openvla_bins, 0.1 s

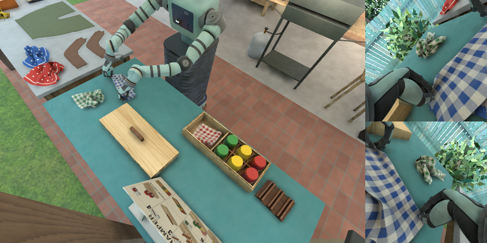R -494 -313 1176, 0 49 87, -68 64 -36, 0, tips 13 35 102, 17 47 104, 3 48 104. L -368 -151 1096, -7 55 83, 84 -42 35, 4, tips 12 -31 104, 17 -48 105, 3 -48 105. Base. Camera 1646, 7 -55 -83

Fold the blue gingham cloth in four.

128 128 128 128 128 128 0 128 128 128 128 128 128 128 128 128 128 128 128 128 128 128 0 128 127 128 128 129 128 128 129 128 128 128 128
